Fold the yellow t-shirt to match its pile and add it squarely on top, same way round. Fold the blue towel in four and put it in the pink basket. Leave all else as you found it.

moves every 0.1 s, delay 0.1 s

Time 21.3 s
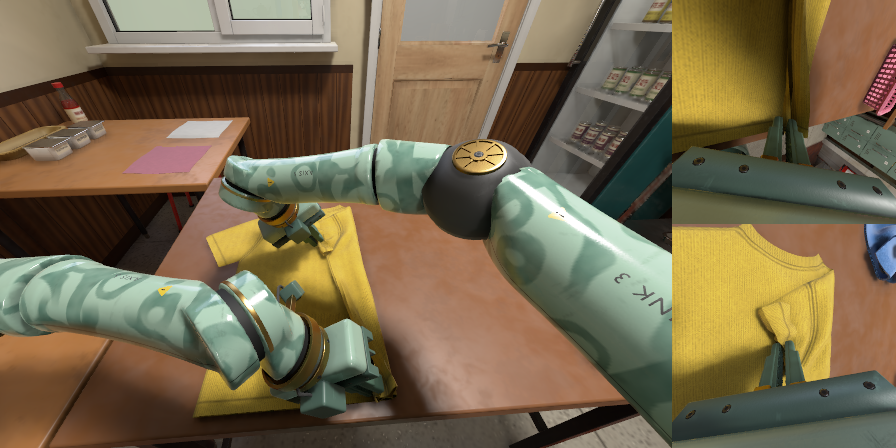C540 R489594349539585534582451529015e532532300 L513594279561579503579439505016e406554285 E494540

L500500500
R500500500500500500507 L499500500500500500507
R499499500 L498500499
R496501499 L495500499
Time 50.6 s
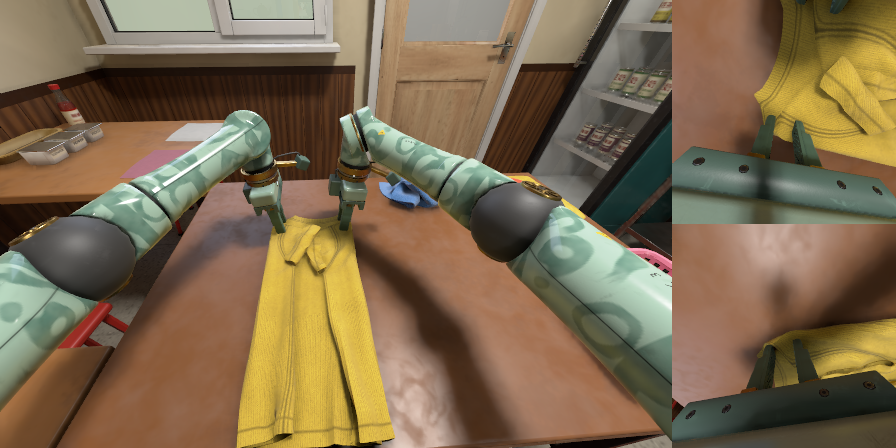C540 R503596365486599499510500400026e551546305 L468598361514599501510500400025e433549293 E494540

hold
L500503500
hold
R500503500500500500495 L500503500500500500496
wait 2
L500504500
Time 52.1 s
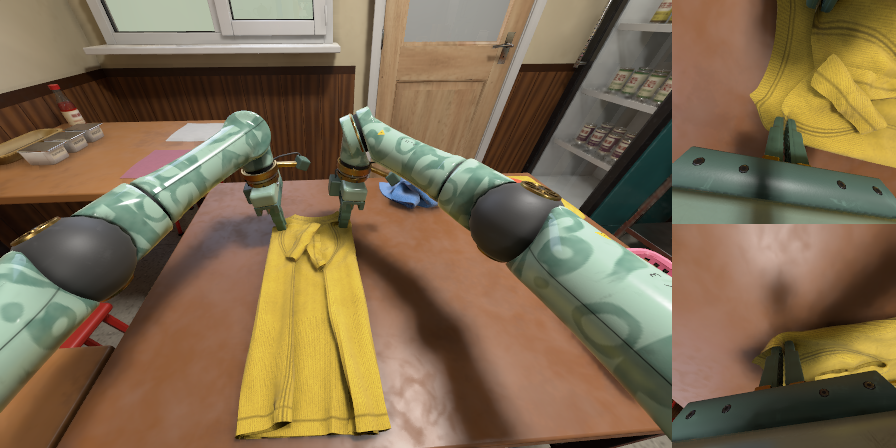C540 R503596365486599498510500400005e551546305 L468598361514599501510500401005e433549294 E494540

hold
hold
R500504501
hold
R500503501
hold
hold
R500504501
hold
hold
R500503501
hold
R500504501
hold
hold
hold
R500503501
hold
R500504501
hold
hold
hold
hold
hold
hold
R500503501
hold
R500504501
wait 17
R500503501
hold
R500504501
hold
hold
R500502500 L500502500
R500499500501500500500 L500500499
R500496499 L500497498500501501500
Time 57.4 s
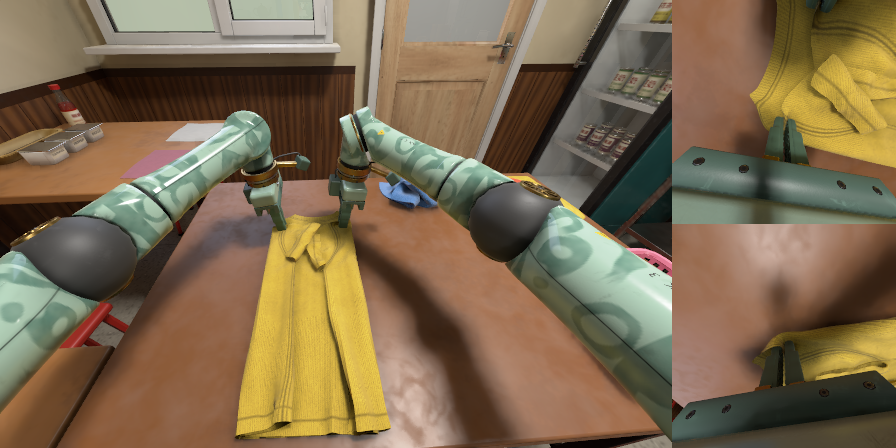C540 R503596365486599499510500400005e551546305 L468598361514599501510500401005e433549293 E494540

R500492497 L500493497
R500489495500500500495 L500489495
R500487493 L500487493
R501485491 L501485490
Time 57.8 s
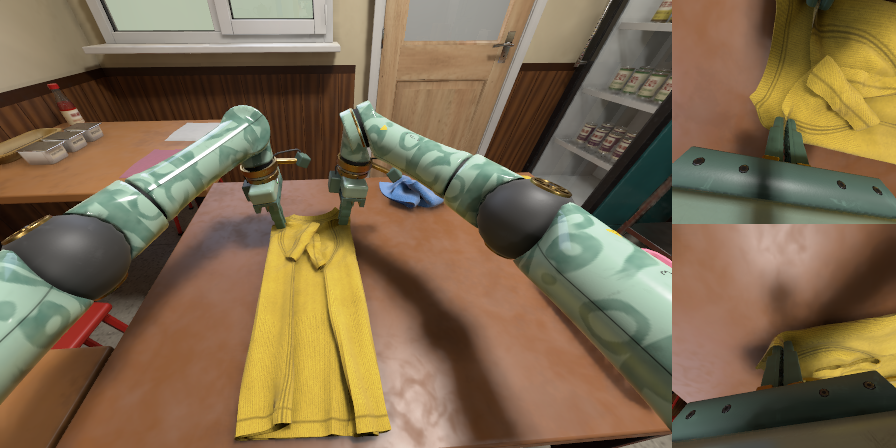C540 R503592363486599499510500400002e554544305 L468594359513599501509500400004e430548293 E494540

R502484488 L501484486
R501483485 L501484484
R501483484 L501485484
R502484485 L501485484
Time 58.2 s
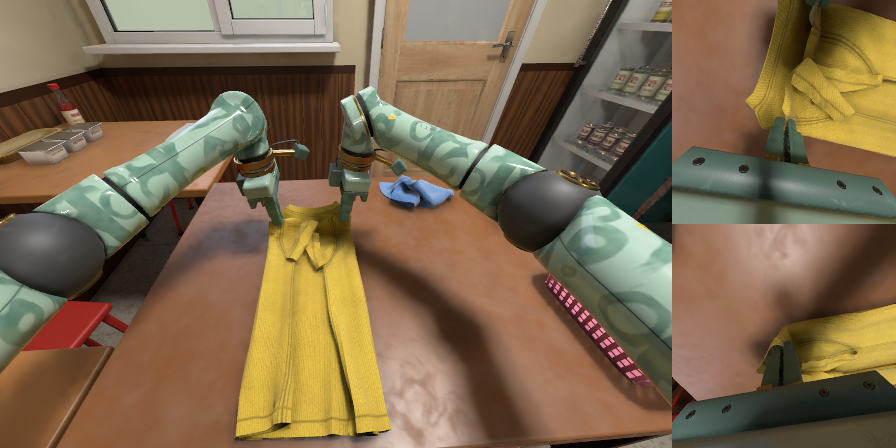C540 R504585358486599500510501400002e561542306 L469587354513599502509501400004e423546292 E494540

R501486486 L501486485
R500492491 L501492491
hold
hold
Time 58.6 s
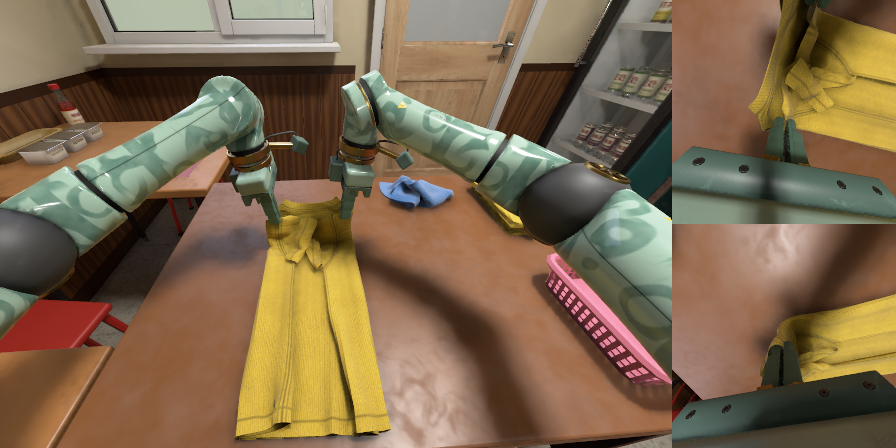C540 R504581353486599499510501400002e564540306 L469583350513599502509501400004e420545291 E494540

hold
hold
hold
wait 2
R501492494 L500492494
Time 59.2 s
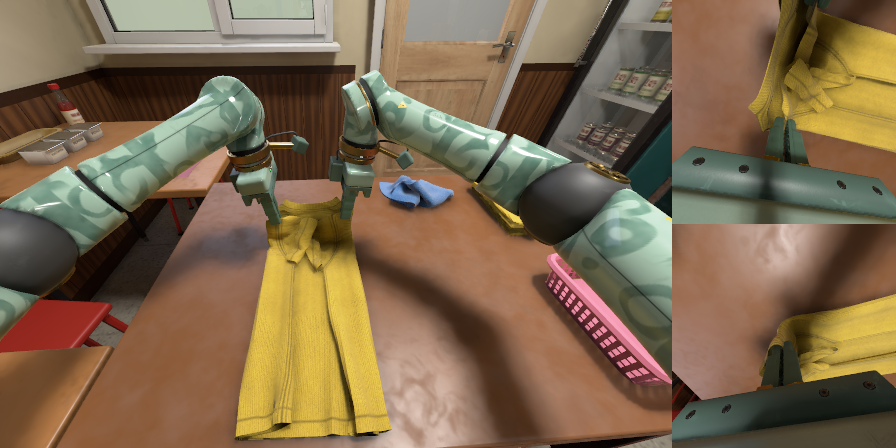C540 R504581354486599499510500400002e564540306 L469583350513599502509500400004e420545291 E494540

R501485489 L501485489
R501481486 L501481486
R501481485 L501481485499499500500
R501482484 L501482484
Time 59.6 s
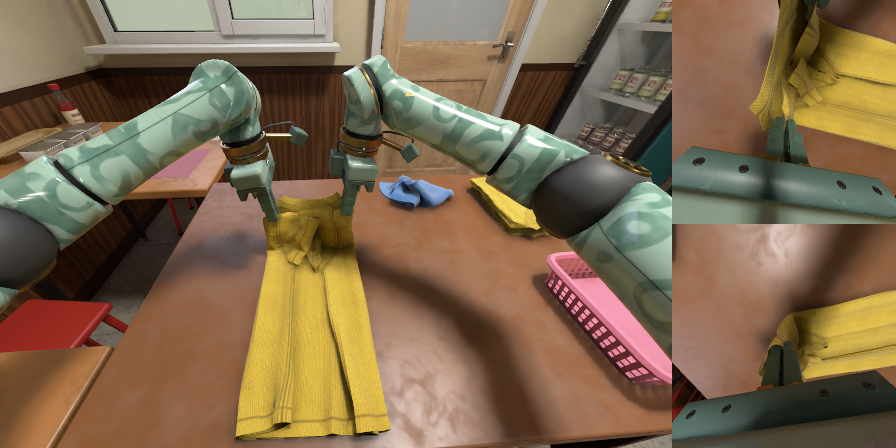C540 R504574348486599499510501400002e568537305 L469576345513599502510500401004e416540290 E494540

R501481482 L501482482
R502481481 L501482481
R502482480 L501482480499500499500
R502484479e508497498 L501484479
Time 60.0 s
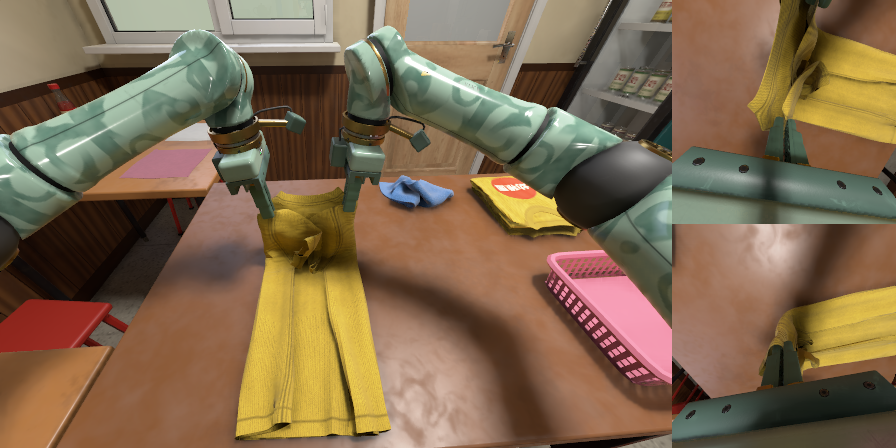C540 R505566341486599500510501400002e572533304 L470568337514599501510500401004e411535288 E494540

R501485477 L502485478
R501485476 L502485476
R502485476 L501486475
R502486475 L501487474
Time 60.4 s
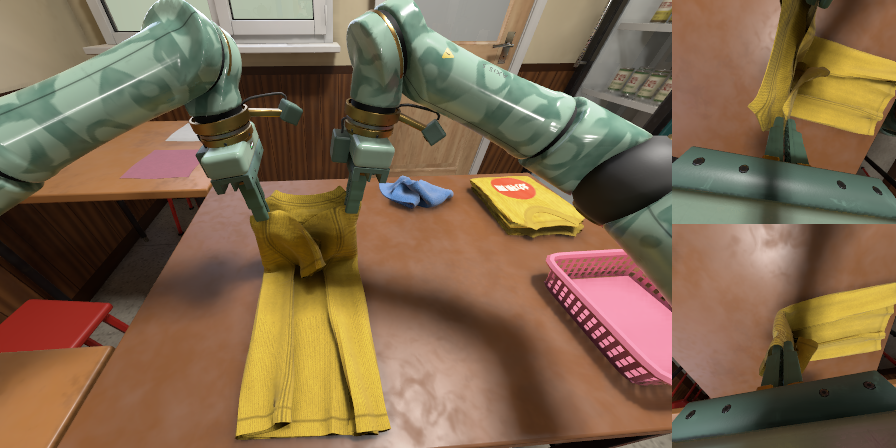C540 R506560331486599499510501400002e575532304 L470562327514599502510500401004e406530286 E494540

R502488473 L502489473
R502492473 L502492473
R502496473499500500500 L502496473499500500500
R502502473498500500500 L502502474498500500500
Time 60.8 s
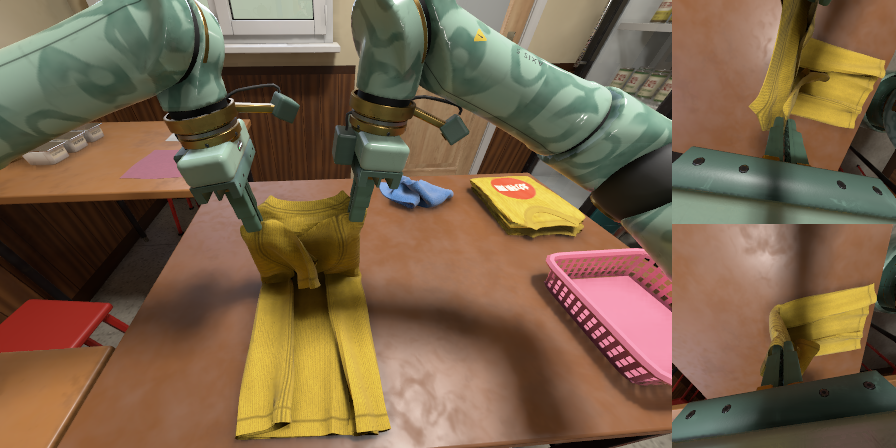C540 R506556319486599499510501400002e578531303 L471558316514599501510500401004e402526283 E494540

R502508473 L502508474498500500500
R502513474498500500500e503517501 L502513474498500500500
R502517474 L501517474498500500500
R501518474498500500500 L502519475498501500500
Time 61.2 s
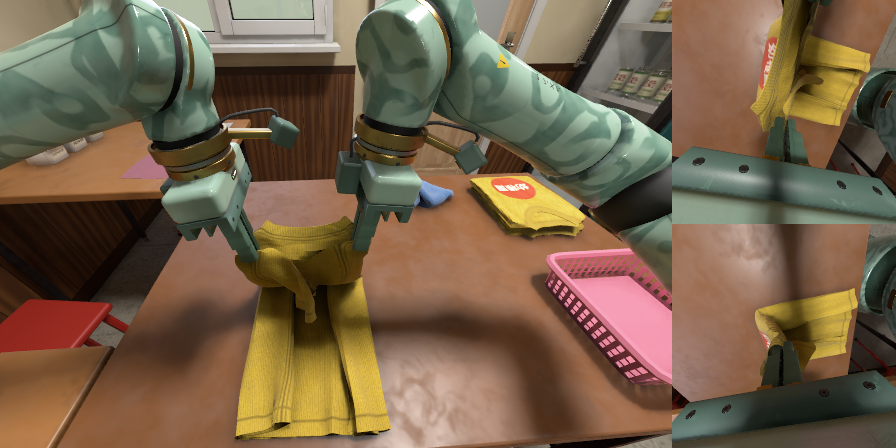C540 R507562308486599497509499400002e581537303 L472564305514599499511498401004e398528281 E494540

R501518475 L502518475498501500500e493514498
R502518476498500500500 L501518476498500500500
R502518477497500499500 L501518478497500499500
R502518478497500499500 L502518479497500499500
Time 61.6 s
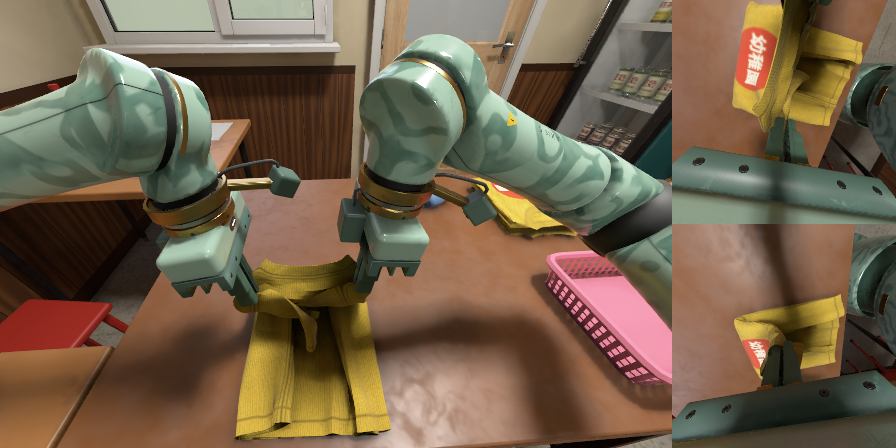C540 R508570298486599495509496401002e581545303 L473572295515599496510495401004e395534280 E494540

R501518479497500500500 L502518479498500500500
R502517480 L501518480498500500500
R502517481498499500500 L501517481497500500500
R501516482498499499500e498518498 L501515483
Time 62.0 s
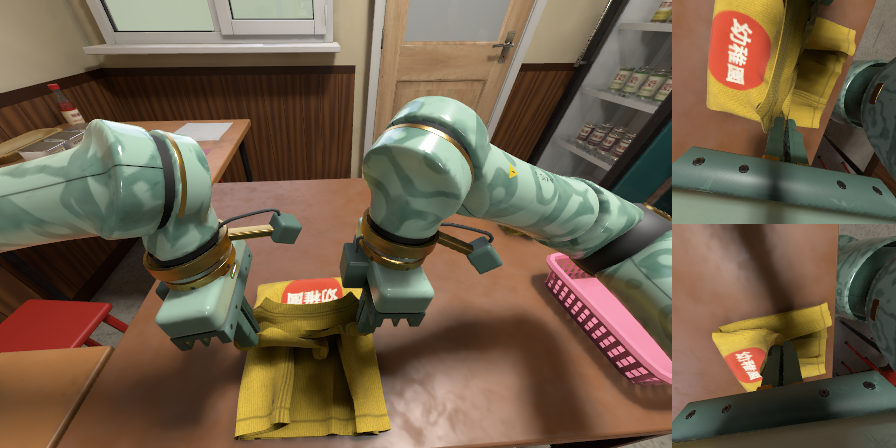C540 R508578289486599491510493401002e582552302 L473580286515599493510492401004e394539279 E494540

R501514483498500499500 L501514483498500500500
R501513484497500500500 L501513484498500500500
R501512484497500500500 L501512485497500499500
R501511485498500500500 L501511486
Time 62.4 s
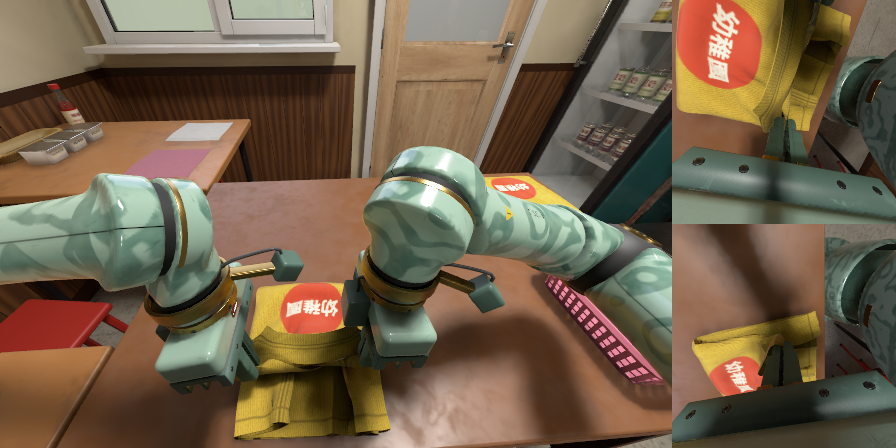C540 R509584282487598488510489401002e581559300 L474586279515598490510488401004e393543279 E494540

R501510487498500500500 L500511487498500500500
R501509488498500500500 L501509488498500500500
R501507490 L501507490498500500500
R500504494499500500500 L500504494
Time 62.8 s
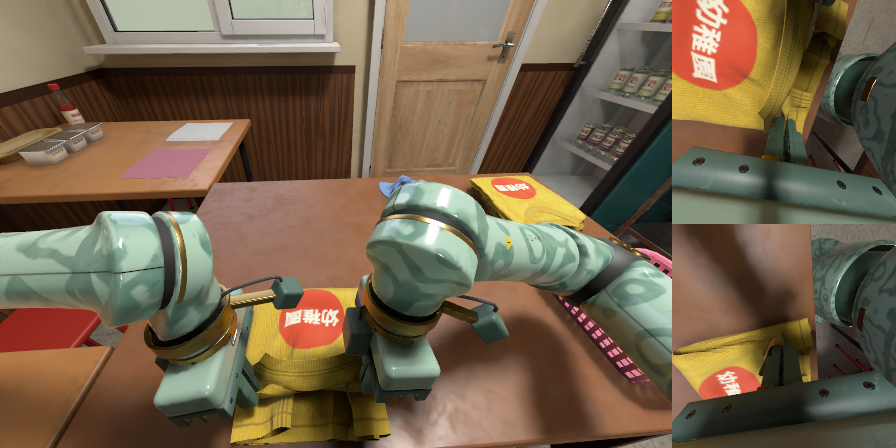C540 R509588277487598486510487401002e581563299 L474590274515598487510486402004e393546278 E494540

L500501497
hold
hold
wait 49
R501500496500500500511 L500500497500500500509
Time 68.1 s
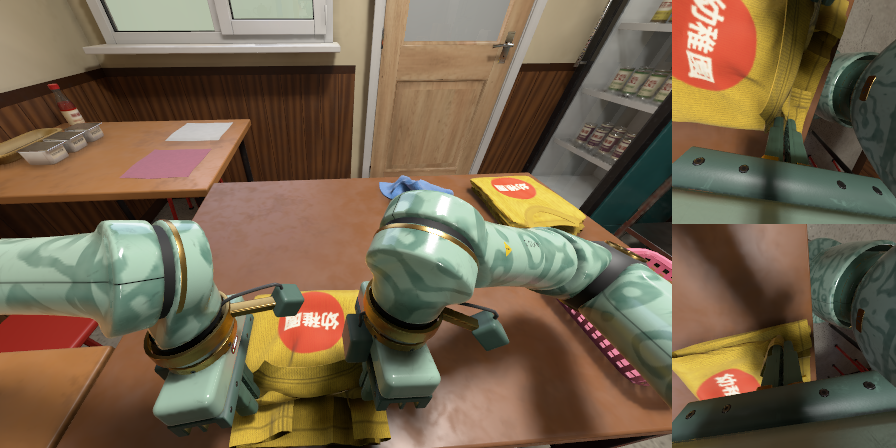C540 R509589277487598485510486401002e581563299 L474591274515598487510486402004e393546278 E494540

R501500494500499499516 L501500495500501500514e501504500
R501499492498499499500 L501499492499501500500e501504501
R501498490496500500503 L501499490497500500503
R501498488495500500500 L501499488495500500500
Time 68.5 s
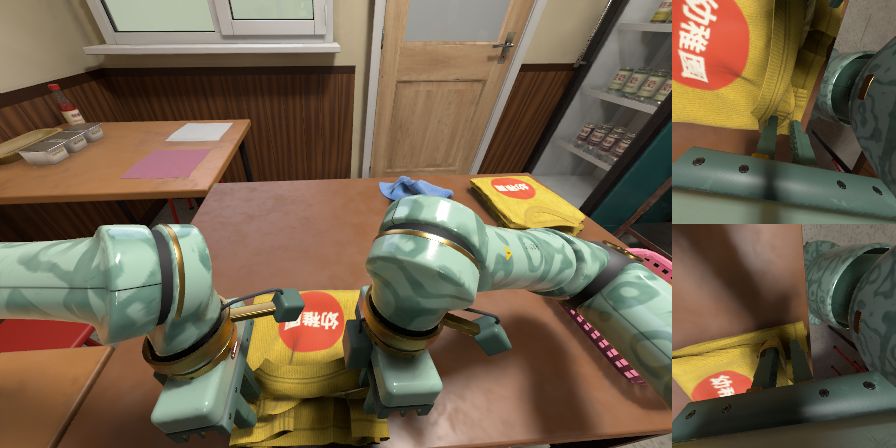C540 R509589274488598483510484402021e580564299 L474591271515598486509484402021e394547279 E494540

R502498486494500499500 L501498486494500499500
R502498485494500499500 L501497485494500499500
R501496485495500499500 L502496485495500500500
R501493486 L502493486497500500500
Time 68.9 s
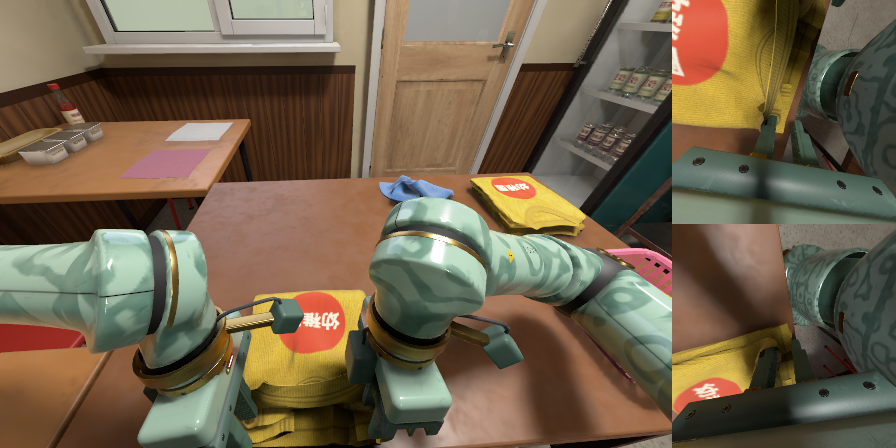C540 R510588268489596475510476403021e579567299 L475590266516596478509476403021e394547279 E494540

R501489489499500500506 L501489489499500500506
R501485493501500500500 L500485493501500500500
R501482498504500500510e491490505 L500482498504500500506
R500480503506500501500 L500480503506500500500
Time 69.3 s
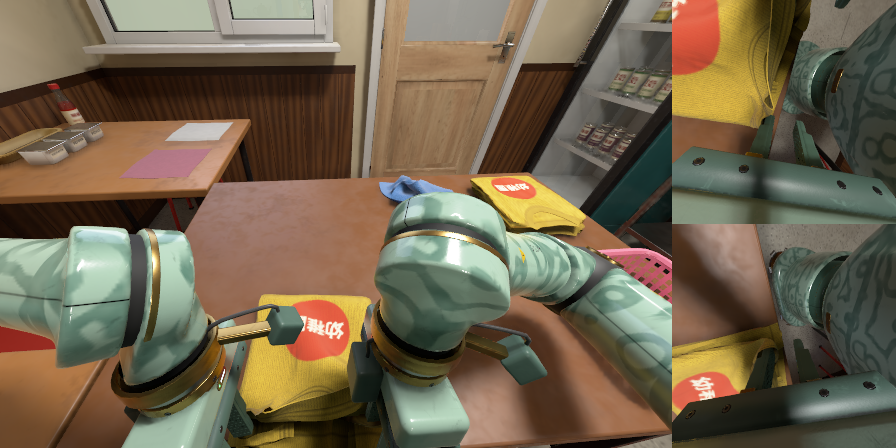C540 R510583264489596475510476403033e575564300 L475584262516596478509476403033e394541279 E494540

R499481506506500501500 L500481507506500501500
R499488505 L500489505
R499496502501500500500 L500496502501500500500
hold
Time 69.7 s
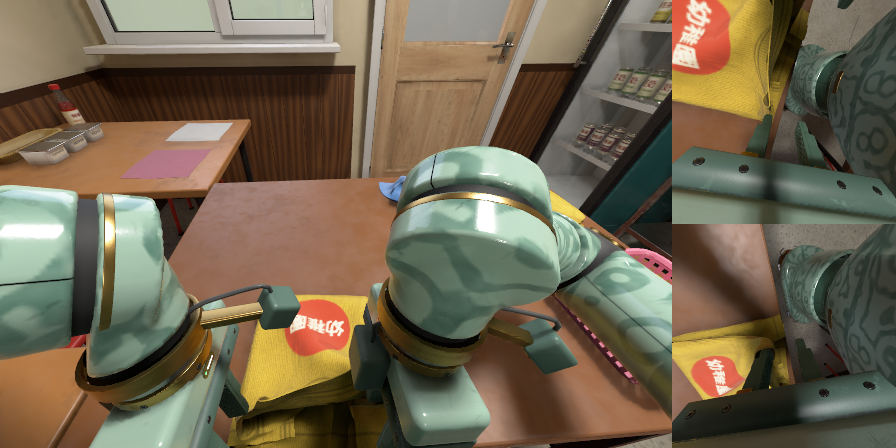C540 R510576266488598481510483402033e574559302 L475578264515597484509482402033e395536279 E494540

hold
hold
hold
hold
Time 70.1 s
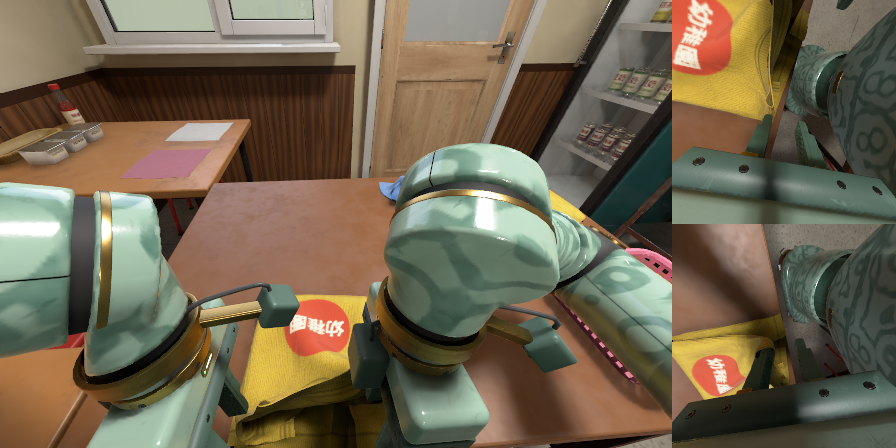C540 R510576266488598482510483402033e574559302 L475578264516597484509483402033e395536279 E494540

hold
hold
hold
hold
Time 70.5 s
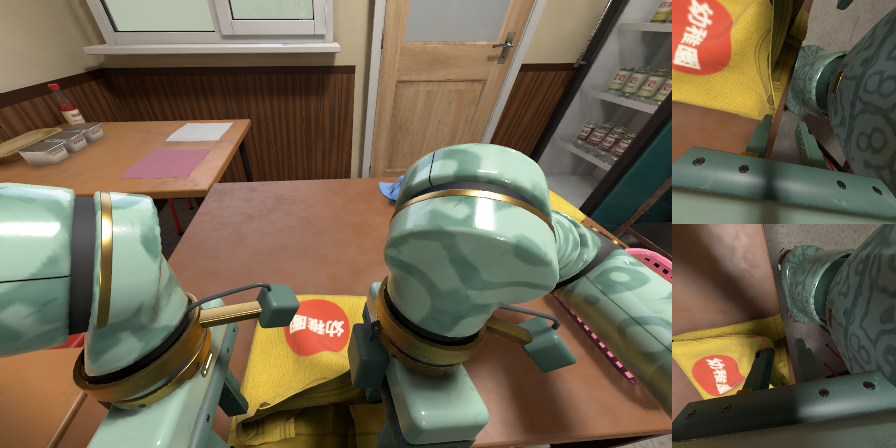C540 R510576266488598482510483402033e574559302 L475578264516597484509483402033e395536279 E494540

hold
R500502502502500500500 L499499502502500500500
R499506504503500500500 L497499504503500501500
R498507505504500501500 L496500506504500501500
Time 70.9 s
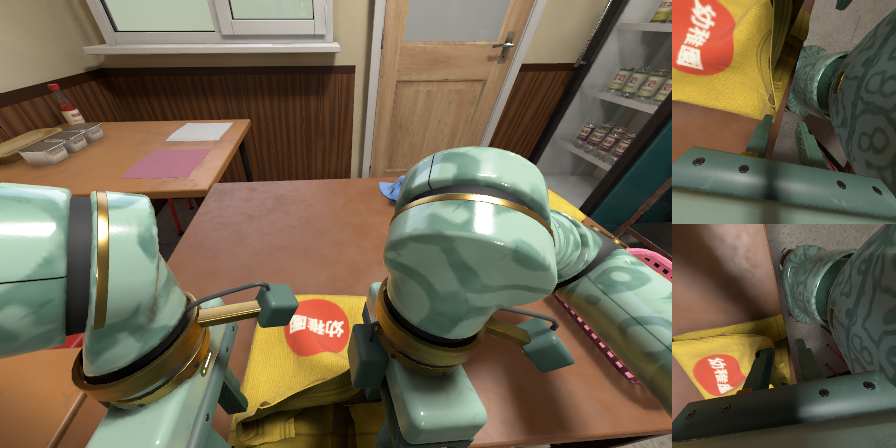C540 R510578267488598484510485402033e574559302 L474578265515598486509485402033e394535279 E494540

R497507506505500501500 L496500507505499500500
R496506507506500501500 L496499508505499500500
R495505508506500501500 L496499508506500501500
R496504508505500500500 L496500507506500501500
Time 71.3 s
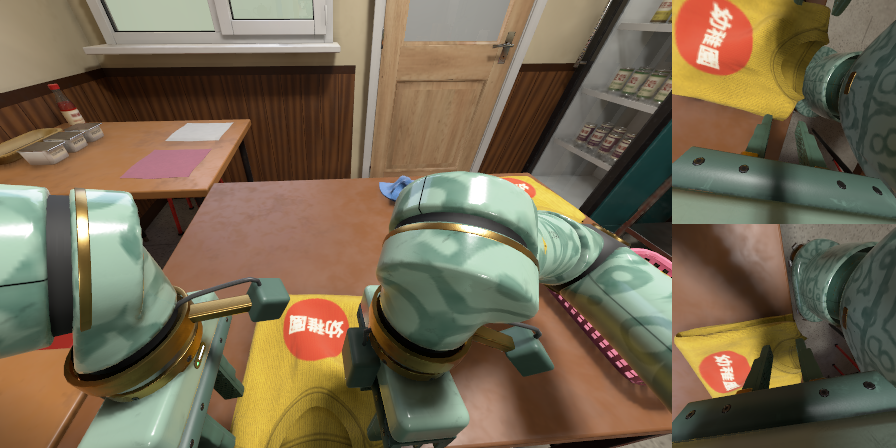C540 R508581271487599492510493401033e575558302 L473578269515599494510493401033e393534278 E494540

R496503508505500500500 L496500507505500501500
R495502507505500501500 L496499506504500501500
R496500506504500501500 L497499506504500500500
R498500503
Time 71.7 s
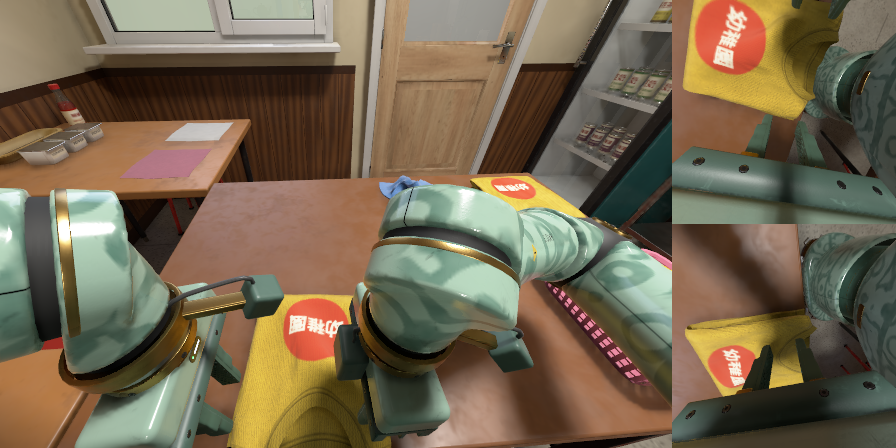C540 R506582274486599498510500400033e574556303 L471578272514599501510500401033e391534277 E494540

hold
hold
hold
R501498506 L500500506
R501497513500501500504 L500500514500501501503e501507502
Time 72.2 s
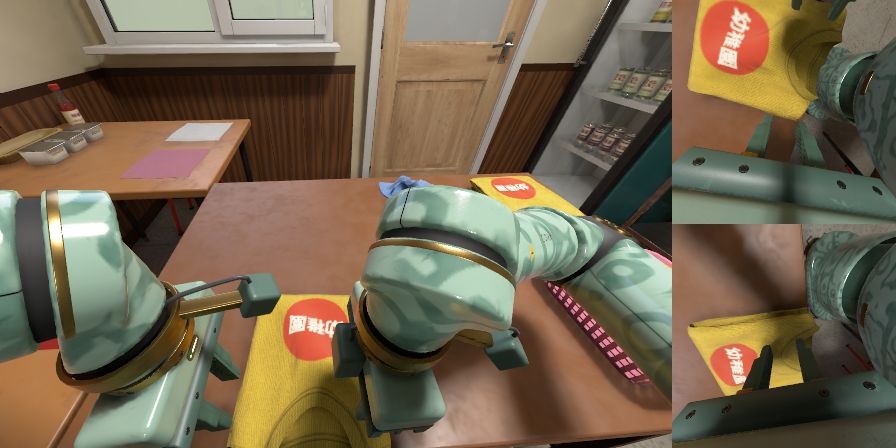C540 R506582275486599499510500401033e575556303 L471578272514599501510500401033e391534277 E494540

R501497517500502499500 L500500518500502501500
R502498519500503499500 L500500521500503500500
R502498521501503500500 L500501523501503500500
R502498523501503500504 L500502524501503501505
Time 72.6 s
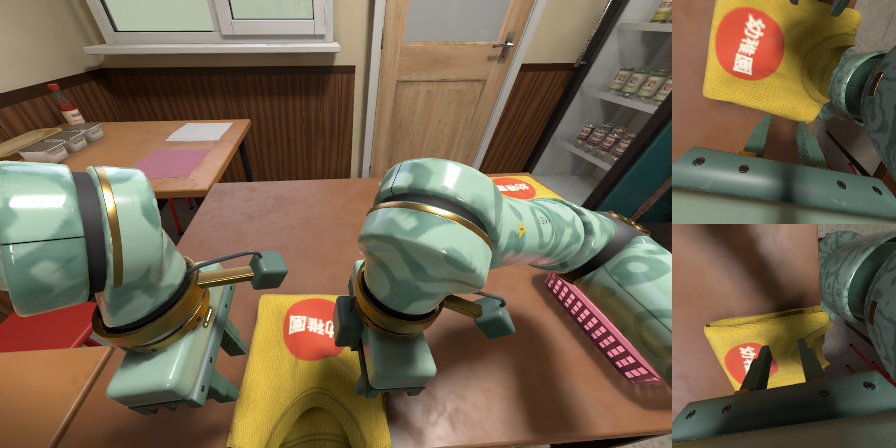C540 R507581283487599499507500400037e579554302 L471579281513599500507499400036e392538277 E494540

R502499524500503499500e507498499 L500502524500503501500
R502499523500502499500 L500503524500502501500
R502500522501502500500 L501504524501502500500
R502502522 L501505523
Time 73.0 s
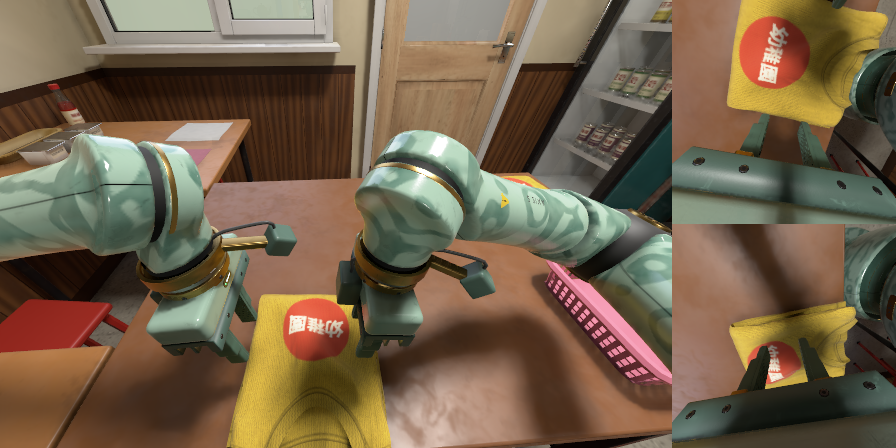C540 R508581293488599499503500400041e582552302 L471580291512599500503499400041e394540279 E494540

R501505521 L500507522
R501507519 L500509520
R501508517 L501511518
R501509515 L501512516
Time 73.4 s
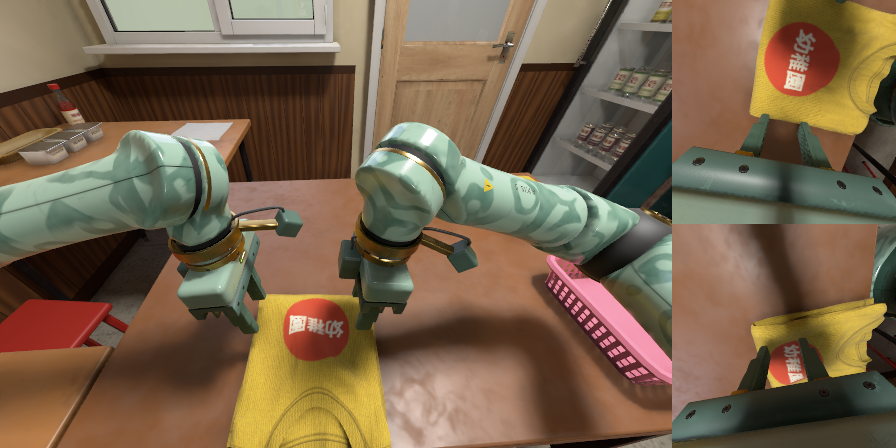C540 R508583302488599500502500400041e584552301 L471584301512599500502499400041e396544280 E494540

R501509513 L500510513e505513502
R501508510 L500508510
R500504505 L500505505
R500501501
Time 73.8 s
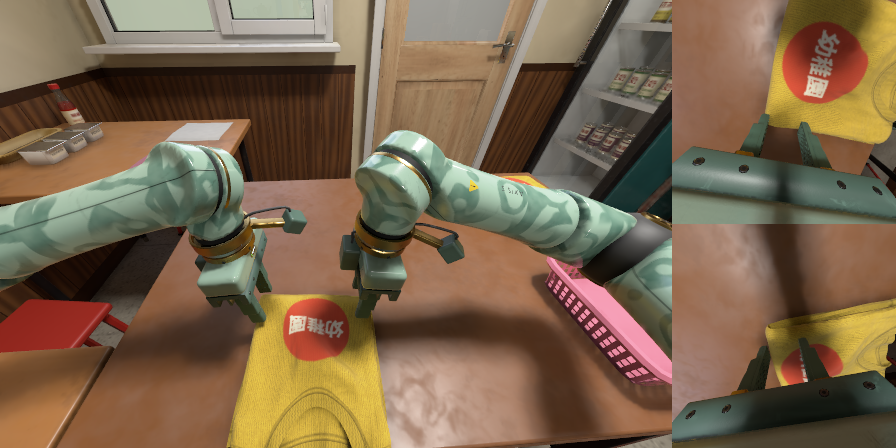C540 R509587307488599500502500400041e585554301 L471589306512599500502500400041e397548281 E494540

hold
hold
R500501500 L500501500
R500503500 L501503500
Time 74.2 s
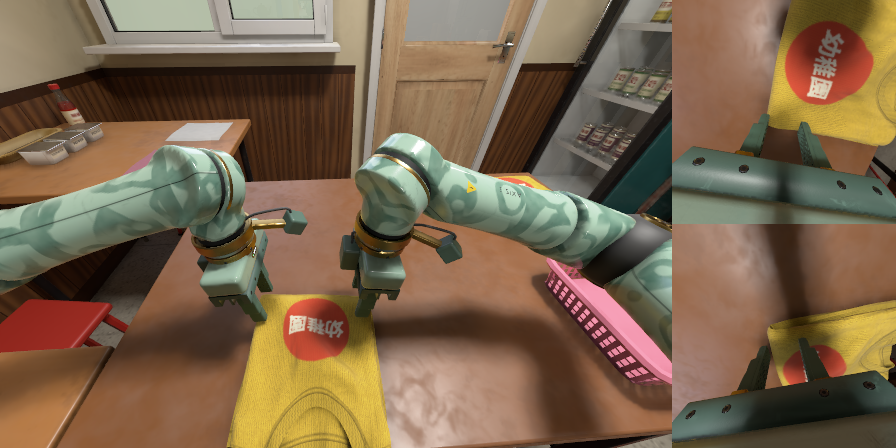C540 R509587308487599500502500400041e585554301 L471589307512599500502500400041e397549281 E494540

R500504500 L501504500
R500504500 L500504499
R500505500 L500504499
R500505499 L500504500
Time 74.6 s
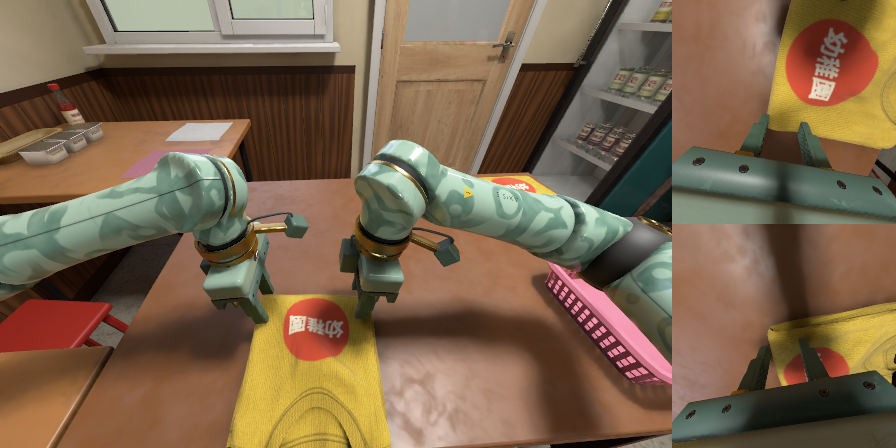C540 R509590308488599500502500400041e585555300 L471591307512599500502500400041e397550281 E494540

R500505499 L501505500
R500505500 L501505500
R500506500 L500505500
R500505500499501499500 L500505500
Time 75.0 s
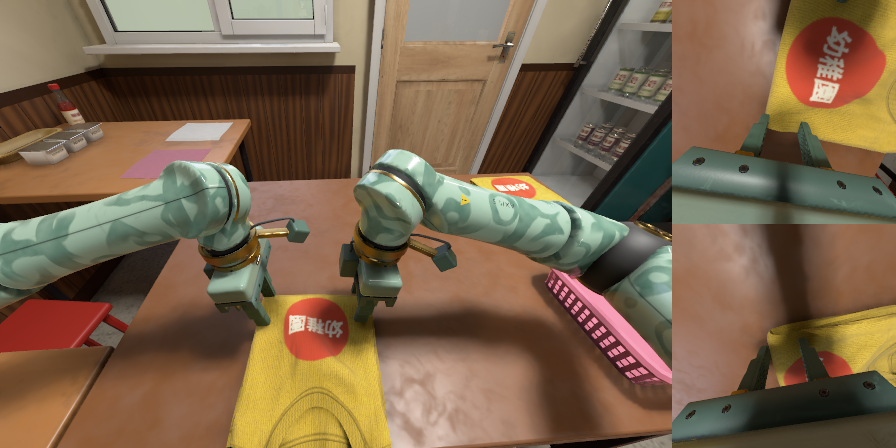C540 R509592308488599500502500400041e585557300 L471594307512599500502500400041e398552281 E494540

R500505500 L500504500
R500505500500500500500 L501504499
R500504500 L501503499
hold
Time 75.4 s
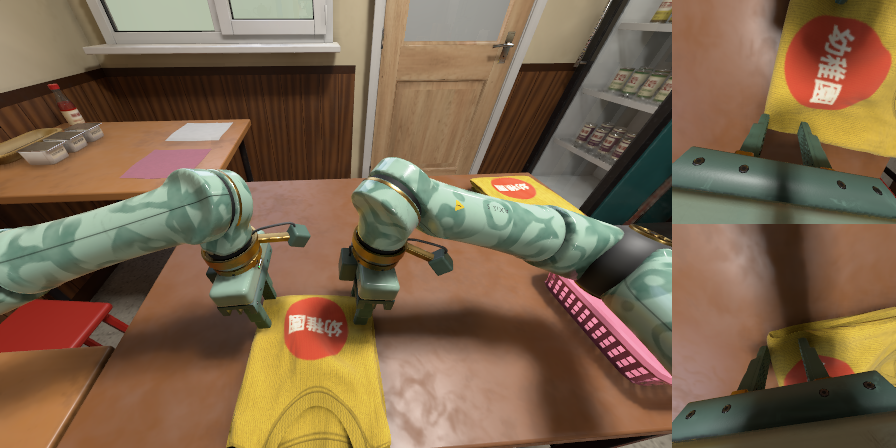C540 R509594308488599499502500400041e585558300 L472595307512599500502500400041e398553280 E494540

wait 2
L500501500
R500501499 L500502500
R500502499500500500496 L500502499500500501496
hold
